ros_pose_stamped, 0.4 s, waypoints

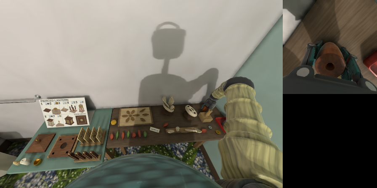R 736 -811 35, 4 -6 -100, -90 -43 -1, 55. Camera 133 -9 915, 72 -7 -69, -9 -100 0
pose: {position: {x: 0.7355, y: -0.8111, z: 0.0354}, orientation: {x: 0.846, y: -0.533, z: 0.033, w: 0.015}}
gripper: {position: 0.0555}

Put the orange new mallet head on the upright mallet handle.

pose: {position: {x: 0.7355, y: -0.8111, z: 0.0394}, orientation: {x: 0.846, y: -0.533, z: 0.033, w: 0.015}}
gripper: {position: 0.0436}
